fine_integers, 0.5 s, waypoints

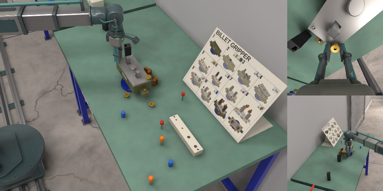R 679 -279 115, 0 0 -100, -70 -72 0, 23. Base. Camera 273 -1321 1027, 32 61 -73, 89 -46 0
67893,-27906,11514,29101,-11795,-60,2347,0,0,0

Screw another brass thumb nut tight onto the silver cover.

68071,-27998,11314,17383,-26180,-68,1408,3,40,1
